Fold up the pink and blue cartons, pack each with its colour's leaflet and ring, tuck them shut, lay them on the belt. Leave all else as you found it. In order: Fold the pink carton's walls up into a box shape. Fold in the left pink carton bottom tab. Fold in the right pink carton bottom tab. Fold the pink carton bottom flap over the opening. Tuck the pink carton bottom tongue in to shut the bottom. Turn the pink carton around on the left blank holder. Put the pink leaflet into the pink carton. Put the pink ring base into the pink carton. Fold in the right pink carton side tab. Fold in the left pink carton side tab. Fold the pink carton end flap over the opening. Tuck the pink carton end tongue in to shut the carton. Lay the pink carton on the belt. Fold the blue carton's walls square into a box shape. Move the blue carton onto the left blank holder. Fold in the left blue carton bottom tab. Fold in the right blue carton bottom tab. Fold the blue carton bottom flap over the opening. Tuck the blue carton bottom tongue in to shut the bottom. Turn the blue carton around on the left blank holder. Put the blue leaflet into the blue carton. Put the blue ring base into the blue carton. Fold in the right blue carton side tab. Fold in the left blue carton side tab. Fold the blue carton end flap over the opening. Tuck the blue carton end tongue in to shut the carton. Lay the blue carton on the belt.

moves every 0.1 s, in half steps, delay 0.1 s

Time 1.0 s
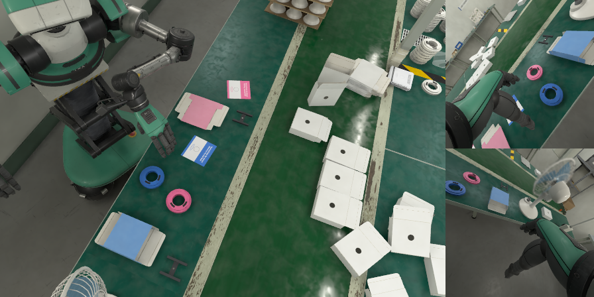C560 R358703340501600500570500429096t515488623i521606624m504606625r487607622l472604602e270657404 L456718379499600499429500571096t515512623i521394624m504394625r487393622l472396602e472696471

hold
Lt500501499i500498499
Lt500508497i500491496m500495498r500498499l500499500
Lt499515492i500484491m500490494r500492495l499495497
Lt500520487i500479485m500482487r500483489l499489492
Lt501517487i500484488m500482486r500482487l498482484
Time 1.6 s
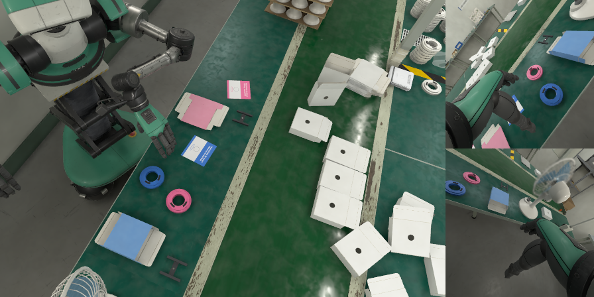C560 R358703340501600500570500429096t515488623i521606624m504606625r487607622l472604602e270657404 L456718379499600499429500571096t515520620i521388622m504389623r487390620l472395602e472696471

Lt500509491i500490490l499487487
Lt500504495i500495494m500493494r500493494
Lm500497498r500495496l499496496
Li500499499
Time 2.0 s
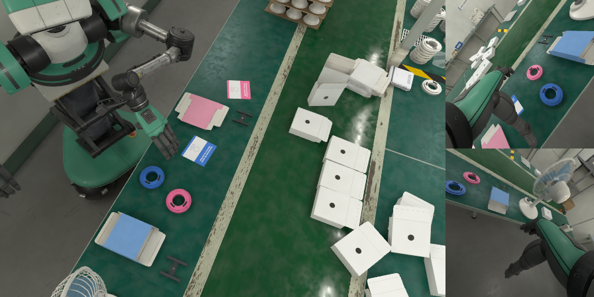C560 R358703340501600500570499429096t515488623i521606624m504606625r487607622l472604602e270657404 L456718379499600499429500571096t515536607i521371608m504371609r487372607l471380589e472696471

Rm500498500 Ll499497496
Ri498500500m500481499r500489501l500498501 Ll499497496
Ri496500500m500456485r500458494l502476507
Ri495500500m502445462r502437467l506446496 Ll499497496
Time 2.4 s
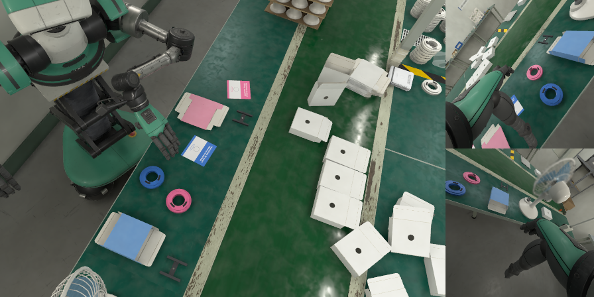C560 R358703340501600500570500429096t515488623i521606624m504600625r487604622l472604603e270657404 L456718379499600499429500571096t515537606i521370607m504369608r487369604l470378587e472696471

Rm502460457r503450448l507440468
Ri498500500m502483470l505463455
Rl501489465
Rm500499494l500500486
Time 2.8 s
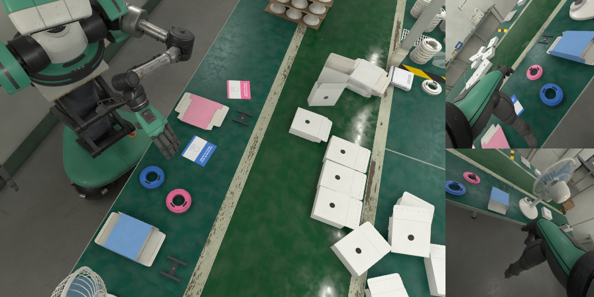C560 R358703340501600500570499429071t515488623i516604624m506544582r490539575l479538576e270657404 L456718379499600499429500571096t515537606i521370607m504369608r487369604l470377586e472696471

Rm500500495r500501495l500501494
R499494502 L499494502
R499482502r500500498e491502492 L499482502e492502498
R497468501498500499500r500500499e486494485 L497466501498500499500e483496497
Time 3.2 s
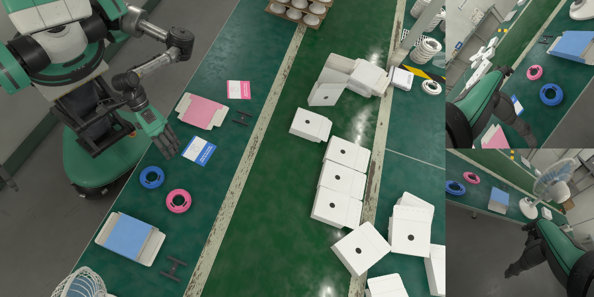C560 R358703341501600500570500429072t515488623i515605624m506543575r490540567l478539560e270657404 L456717379499600500429500571096t515537606i521370607m504369608r487369604l470377586e472696471

R496456503e485480482 L497452501e477482501
R495448504e486472483 L496446503e475472500
R499444502e490470481 L498444503e475470500
R502448501500500500500e493468484 L500448500e477466501
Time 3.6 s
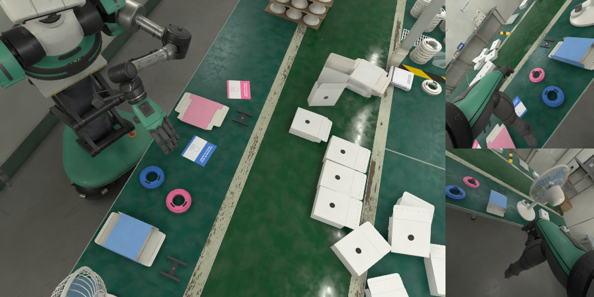C560 R358694341501600499570498429072t515488623i515606624m506543574r490540566l479539560e267654401 L455708379500600499429501571096t515537606i521370607m504369608r487369604l470377586e468693470

R503456499e493466487 L503456499e479464504
R500460500e492466489 L500460500e481464505
R500458500e495466488 L499460502e481464505
R500456500e495468488 L500458500e482464504
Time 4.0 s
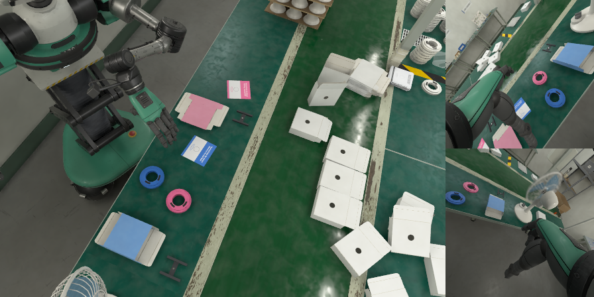C560 R358684341501600499570499429072t515488623i515606624m506543574r490540566l479539560e265647398 L456698379500600499429501571096t515537606i521370607m504369608r487369604l470377586e464685471

R500460500e497470489 L500462500e482466504
R500460500e496470491 L498462499e482466504
R500460500e497470489 L500460500e482464504
R500458500e497468489 L500458500e480464503
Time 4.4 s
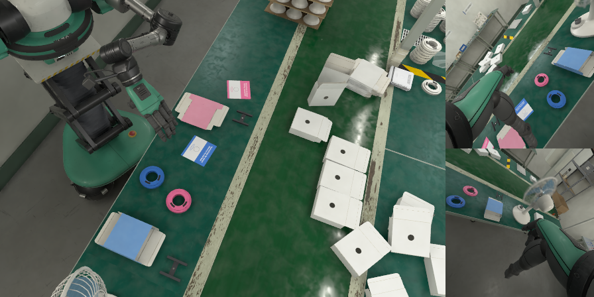C560 R358676341501600499570499429072t515488623i515606624m506543574r490540566l479539560e264641396 L455690379500600499429501571096t515537606i521370607m504369608r487369604l470377586e460678471

R500456500e500468488 L500456500e479464500
R503456499e500470488 L500458500e479466500
R503460499e501470489 L501462498e479468500
R503466499e500470491 L503468499502500501500e479472500
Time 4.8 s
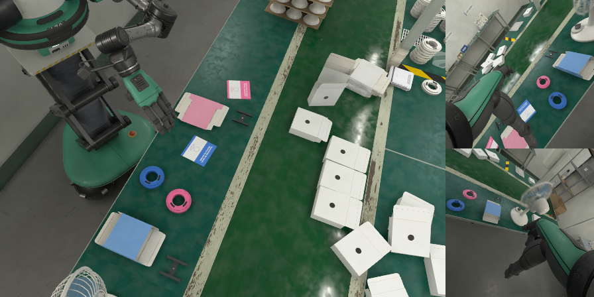C560 R358667341501600499570499429072t515488623i515606624m506543574r490540566l479539560e264634393 L455681379500600499429501571096t515537606i521370607m504369608r487369604l470377586e456670472

R501476498502500501500e499472493 L500476500e479480500
L502490501e483498497
hold
hold
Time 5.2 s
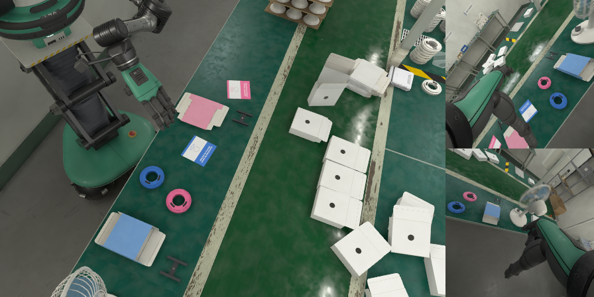C560 R358662340501600500570500429072t515488623i515606624m506543574r490540566l479539560e264629392 L456676379500600499429500571096t515537606i521370607m504369608r487369604l470377586e452666472

L501496498
hold
hold
B500505501
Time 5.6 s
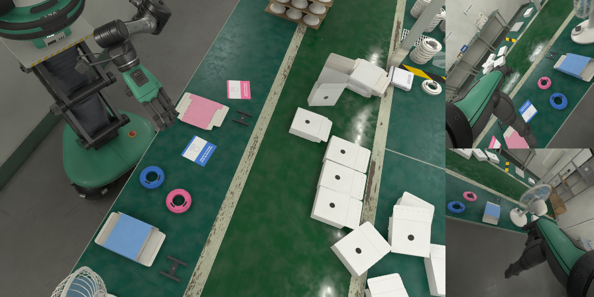C560 R358662340501600500570500429072t515488623i515606624m506543574r490540566l479539560e264629392 L456676379500600500429500571096t515537606i521370607m504369608r487369604l470377586e452667471

B500515502
B500529504
B500541505
B500551507
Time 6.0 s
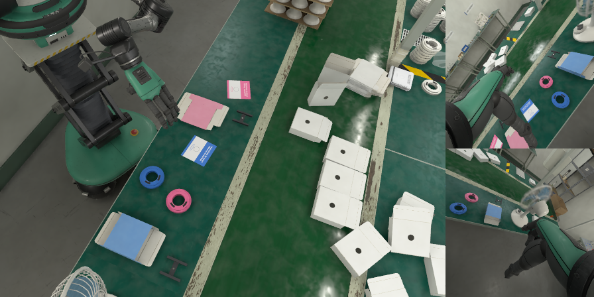C560 R361663343501600501571500429072t515488623i515606624m506543574r490540566l479539560e269629395 L459676382500600500429500571096t515537606i521370607m504369608r487369604l470377586e456667476

B500557508
B500559508
B500556507
B500549506
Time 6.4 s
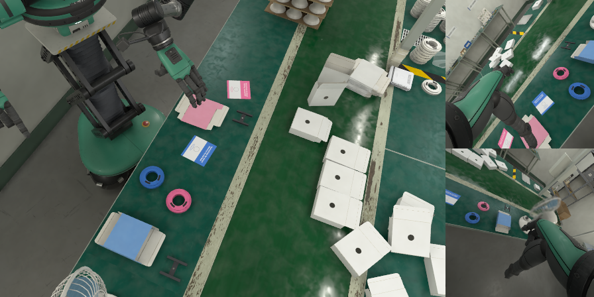C560 R382662361501600500572500431072t515488623i515606624m506543574r490540566l479539560e286629409 L479676402500600499428500569096t515537606i521370607m504369608r487369604l470377586e472667494

B500539506
B500527504
B500514502
hold
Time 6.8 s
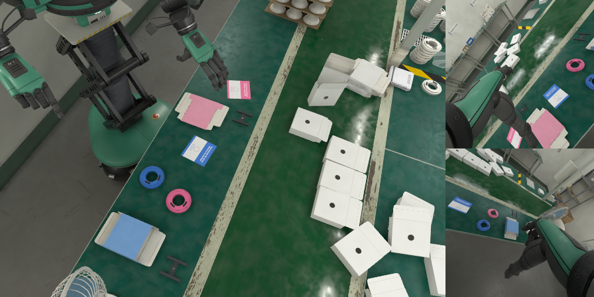C560 R396661374500600500573500432072t515488623i515606624m506543574r490540566l479539560e299629420 L492676416499600499426500568096t515537606i521370607m504369608r487369604l470377586e484667508

hold
hold
hold
hold
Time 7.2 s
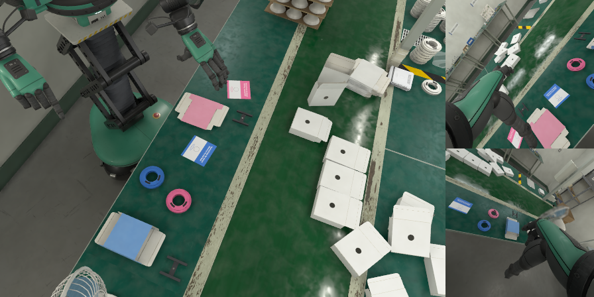C560 R396662373501600500573500432072t515488623i515606624m506543574r490540566l479539560e300629421 L492676415500600500427500568096t515537606i521370607m504369608r487369604l470377586e484667508

hold
hold
hold
hold
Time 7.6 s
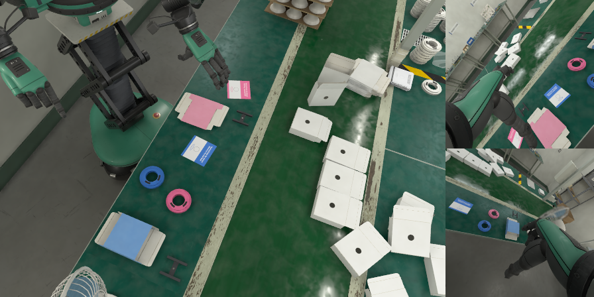C560 R396662374501600500573500432072t515488623i515606624m506543574r490540566l479539560e300629421 L493676416500600499426500568096t515537606i521370607m504369608r487369604l470377586e484667508

R500502500
R504508497499500502500
R508518493496502503500
R512532486495502502500
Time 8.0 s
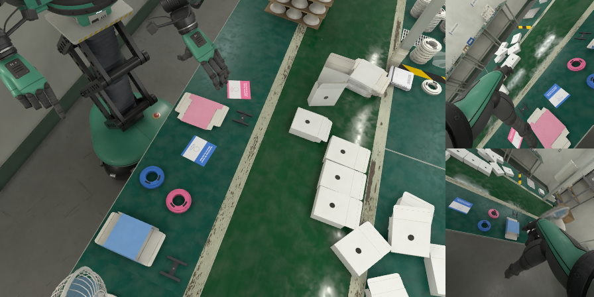C560 R396663373500600500573500432072t515488623i515606624m506543574r490540566l479539560e300629421 L492676416500600500426500568096t515537606i521370607m504369608r487369604l470377586e484667508

R515546481492502502500
R520556481491502504500
R526566482488502505500
R532576484487500502500
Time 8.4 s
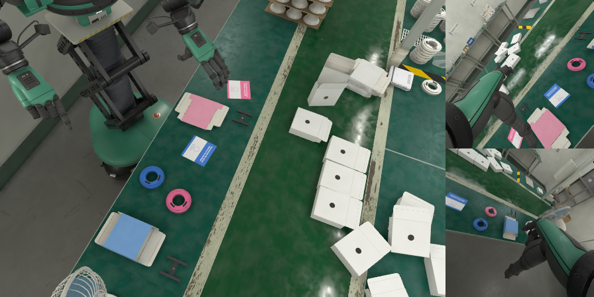C560 R399671370498600495572498431072t515488623i515606624m506543574r490540566l479539560e303633417 L492676416500600500426500568096t515537606i521370607m504369608r487369604l470377586e484667508

R535584487486498501500
R540592495484496500500
R544594504483494497500
R548596516482492495500
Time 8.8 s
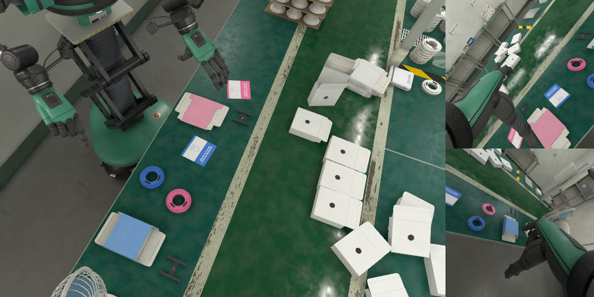C560 R406688366497599486573493432072t515488623i515606624m506543574r490540566l479539560e307642412 L492676416500600500426500568096t515537606i521370607m504369608r487369604l470377586e484667508

R552596529482490492500
R555594545484488488500
R557588557486484485500
R558580569486482480500
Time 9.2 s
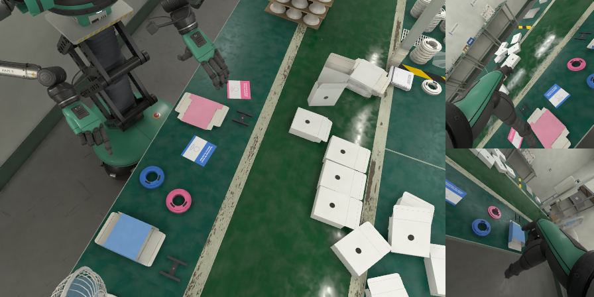C560 R417708371503597474577482438072t515488623i515606624m506543574r490540566l479539560e312657409 L492676416500600500426500568096t515537606i521370607m504369608r487369604l470377586e484667508

R555572581487482479500
R553562594490482476500
R549550601493482475500
R544538605496482475500
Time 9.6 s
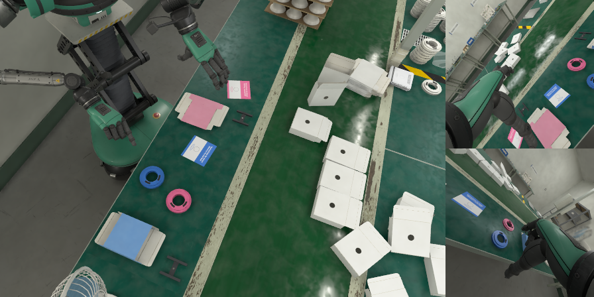C560 R429723387519593468580466450072t515488623i515606624m506543574r490540566l479539560e316672411 L492676416500600500426500568096t515537606i521370607m504369608r487369604l470377586e484667508

R540526605496482475500
R534516602498482476500
R529508599499484477500e502550538
R524502592499486477500e502544538
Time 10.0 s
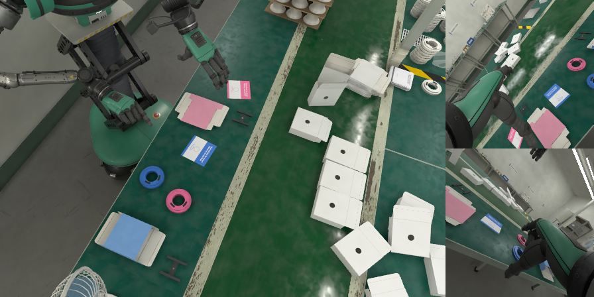C560 R439729408539587469578451462072t515488623i515606624m506543574r490540566l479539560e317686419 L492676416500600500426500568096t515537606i521370607m504369608r487369604l470377586e484667508

R518496581500488479500e501538535
R515494571501490482500e500532532
R512492557502492485500
R508492543501494489500
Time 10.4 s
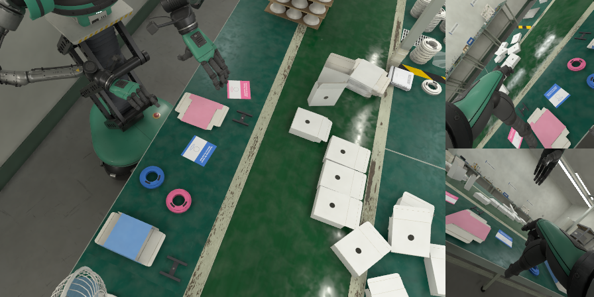C560 R444729426554580473574440468072t515488623i515606624m506543574r490540566l479539560e317694426 L492676416500600500426500568096t515537606i521370607m504369608r487369604l470377586e484667508

R505492528499496493500
R503494515500498496500
R502498505
hold
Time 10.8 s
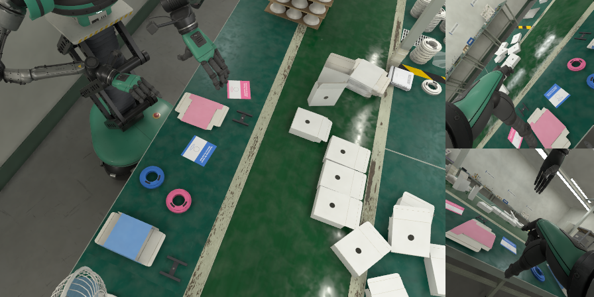C560 R445728433559577475571436470072t515488623i515606624m506543574r490540566l479539560e317697429 L492676416500600499426500568096t515537606i521370607m504369608r487369604l470377586e484667508

hold
R528516511500496500500t500501500i500499500 L495538518512522502500t500499501i500502501m500501501r500501501l501502502e516500525
R556530522500492500500t500506502i500494502 L487576536524544507500t500493506i500507506m500507506r500507506l502505506e522512542
R575538530500490500500t500511501i500489501 L486596545530554508500t500488510i500512510m500512510r500512510l501506506e518526542
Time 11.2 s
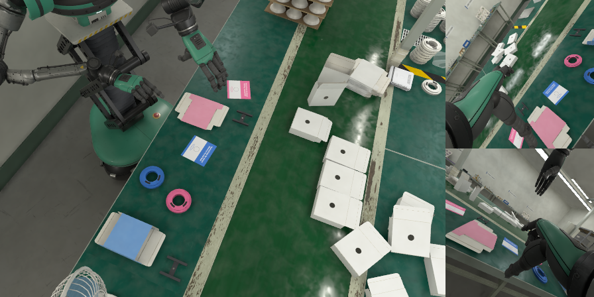C560 R449730434560577476571436471070t515489623i515604624m506543574r490540566l479539560e319698430 L491681418499600505433496574096t515536607i521371608m504370609r487370605l471379588e485667510

R575538530500490500500t500515501i500485501 L487594543530554508500t500489509i500511509m500512509r500512509l501505505e507530532
R572538531500490500500i500488500 L488594537530556508500t500492505i500506504m500506504r500506504e503526523
R565532527498490499500t500510500i500489500 L487590532530556508500t500498502i500503501m500501500r500503502l500502502
R542522519t500512500i500488500 L489594528530554508500t500491503i500509503m500504500
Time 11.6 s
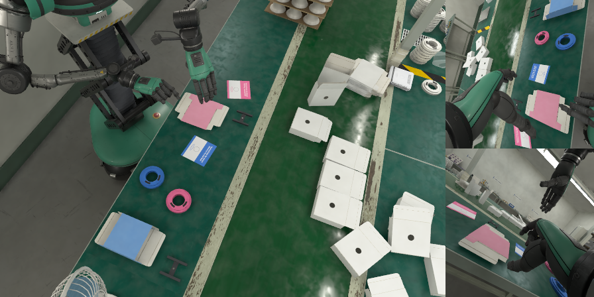C560 R464738440561577480573436477047t515504625i515588626m506543574r490540566l479539560e332707434 L489700427500596526467475591096t515523617i521383617m504382618r487382615l472385594e488672517

Rt500505500i500496500 L490592526528554507500t500504497i500501501m500501501
Rt501520498i501483498m500500498r500501498l500500498 L489592524528554507500t500501499
Rt500501500i500498500m501500500r500501500l501500500 L487590518528554507500t500493503i500501501m500501501
Rt499501500m500500501 L488590514528552507500t500501500i500499500m500500501
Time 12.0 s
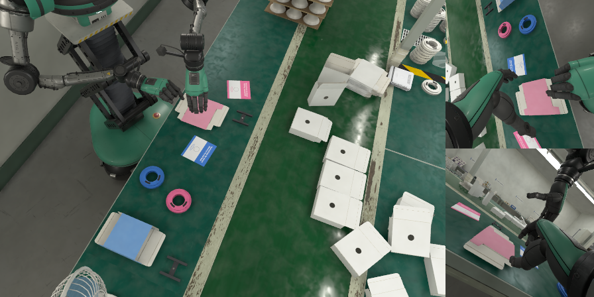C560 R468739442562576481573435478024t516519624i516573625m506543573r490540565l478539559e337710436 L487719433510589544504455589096t515523617i521385618m504383619r487383615l472386595e486676517

Rm500500501r500500501l500500501 L490582510527548506500t500502499
Rt500499500 L494554506517532503500m500499500
R500500500 L496524503508516502500i500499499
L499506502
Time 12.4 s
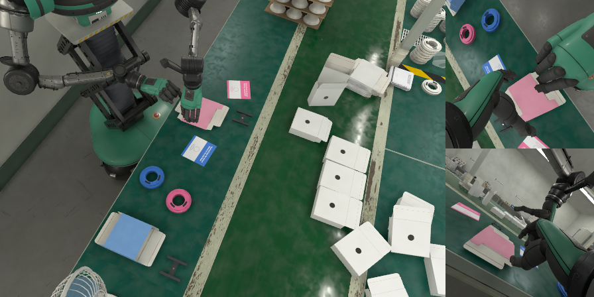C560 R468739442562576481573435478030t515516625i515578626m506543574r490541566l479539560e337710436 L486733435521582553529443577096t515522617i521384619m504383620r487383615l472386595e480678510

hold
hold
hold
R503522515500502496500 L500506500
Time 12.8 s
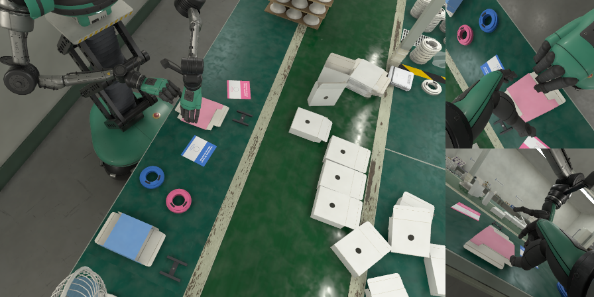C560 R468739442562576481573435478030t515516625i515578626m506543574r490541566l478539560e337710436 L486734436521582553530443576096t515523617i521384618m504383619r487383615l472386595e480678510

R506542531498504492500e503526557 L498514499
R506554542497506489500e505530572 L498518499
R511548538497506489500 L498516499
R527534517 L498518499500502500500
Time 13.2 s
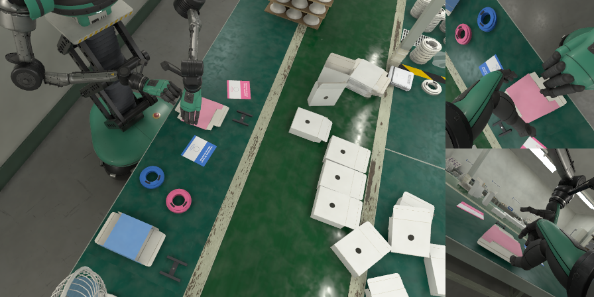C560 R469748448565572478569431477030t515516625i515578626m506543574r490541566l478539560e338714445 L486736435521582553530443576096t515523617i521384618m504383619r487383615l472386595e479679510

R540510495 L498518499
R526484490 L498518499
R506468497 L500518500
R518470492 L499516502
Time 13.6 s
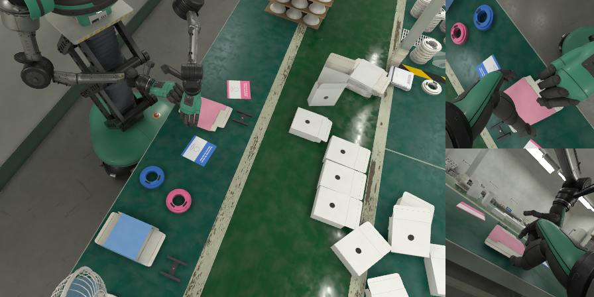C560 R474749448566571477567430477030t515516625i515578626m506543574r490541566l478539560e344716450 L485740435521582553531442576096t515523617i521384618m504383619r487383615l472386595e478680509

R544484483 L497516501
R547504483 L498516499
R529520489 L500518500
R509526496 L503520504
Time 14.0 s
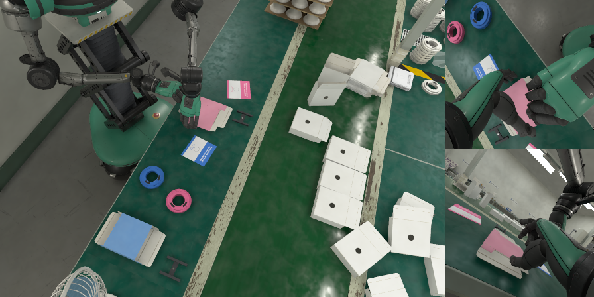C560 R481747445566571477567430477030t515516625i515578626m506543574r490541566l478539560e349717449 L485744435521582553531442576096t515523617i521384618m504383619r487383615l472386595e477681509

R500522500 L501520510
R497514501 L505514516
R500508500 L506504517
Rt500496500 L508496514
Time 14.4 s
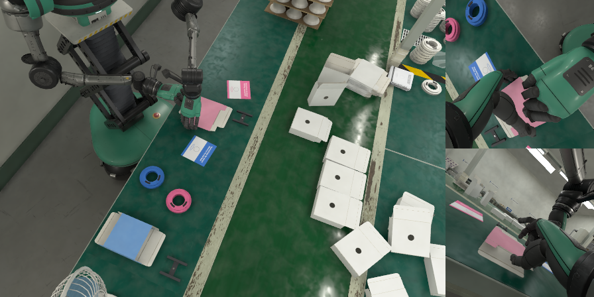C560 R482750445566571477567430477026t515519624i515578626m506543574r490541566l478539560e351717450 L486747437522582553531443576096t515523617i521384618m504383619r487383615l472386595e477683510

L505490507500500500500
Rt500494501 L503486506
L503484506i500502501m500502500
Rt500493501 L504484509m500503500
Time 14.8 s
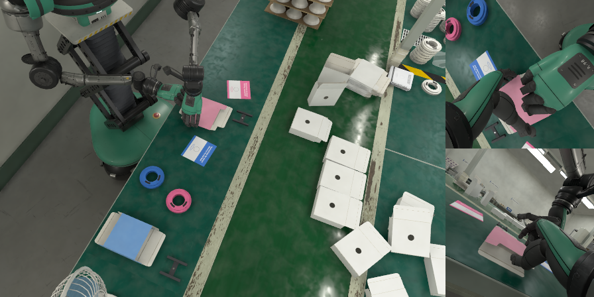C560 R482750445566571478567430477026t515519624i515578626m506543574r490541566l478539560e351717450 L486745439522582553531443576096t515523617i521382617m504381619r487383615l472386595e479683513

Rt500492501 L508484511i500503502m500504501
R501506498 L511484513
Rt500491501 L513484514m500501501
L514490517m500499500
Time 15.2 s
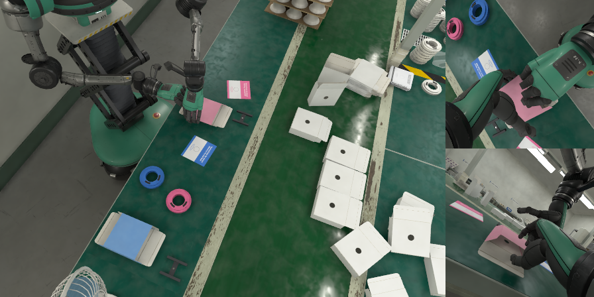C560 R482750445566571477567430477027t515519624i515578626m506543574r490541566l478539560e351717450 L488741441522582553531443576096t515523617i521384618m504384619r487383615l472386595e481683515

Rt500490500 L517498519497500501500
Rt500489500 L523510520482500508500e523508549
L529522518466502515500
L531526515457502519500
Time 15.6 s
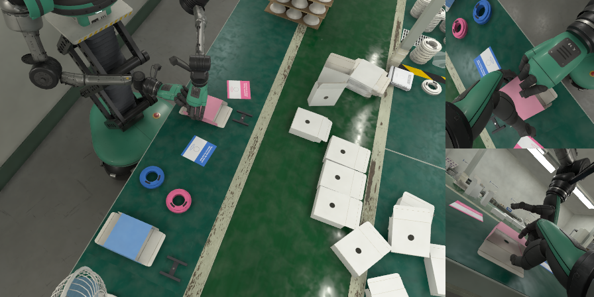C560 R482750445566571478567430477027t515518624i515578626m506543574r490541566l478539560e351717450 L491742445519587546533450580096t515523617i521384619m504383619r487383615l472386595e484683521

Rt500488501 L528528511454504520500
L528528504454506520500
L525530500457508519500
Rt500487500 L517528498460510519500i500500499
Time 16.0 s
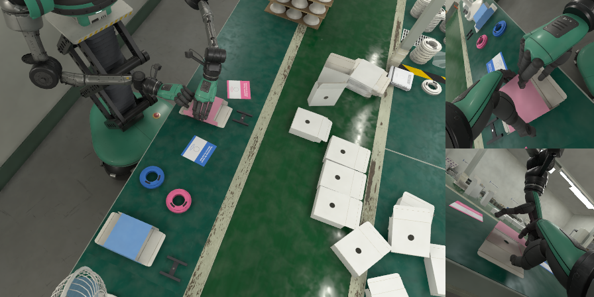C560 R482750445566571477567430477028t515518624i515578626m506543574r490541566l478539560e351717450 L497748445507598516540483590096t515523617i521385619m504383619r487383615l472386595e486689537

L508524498465510517500t500498501i500504502m500502502r500503502l500503502
L502514497478506511500t500492505i501500500m500508505r500508505l500508506
Rt500487500 Lt500494504i500499499m500501500r500505503l500505503
Rt500486500 Lt500497501i500501500
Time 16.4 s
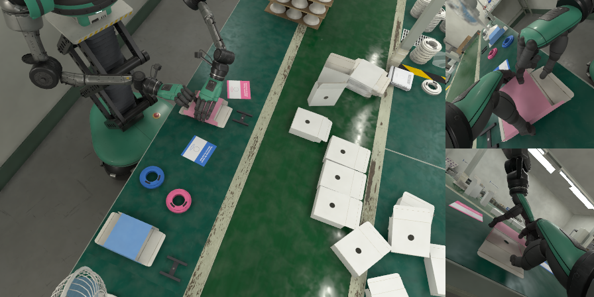C560 R482750445566571477567430477028t515517624i515578626m506543574r490541566l478539560e351717450 L498751444498600495546505589096t515520619i521385619m504388622r488388619l472391599e484693543

R496506500t500495501i500497500 Li499504502m500497498
R483496506t500501501i500495500 Li500508504m500503501r500501501l500500501
R468482512t500503501i500495500 Lt501497501r500503502l500502502
R467456514t500505500i500495500e465492485 Lt500496501
